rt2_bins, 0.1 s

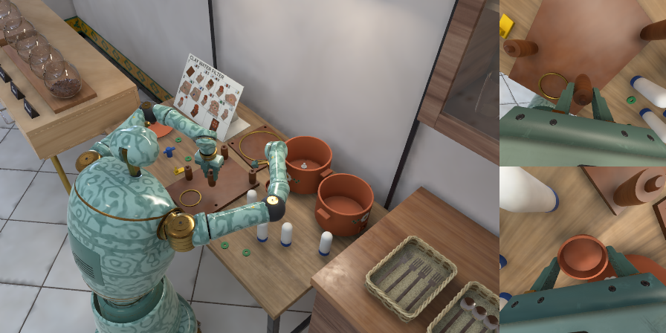R 657 -250 75, 0 0 -100, 65 76 0, 84. L 493 -38 134, 0 0 -100, 25 -97 0, 32. Base. Camera -324 -934 1429, 53 45 -72, 63 -77 -1

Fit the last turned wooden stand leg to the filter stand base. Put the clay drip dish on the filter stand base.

0 128 128 128 128 128 128 93 120 116 128 129 128 118 205 128 128 128
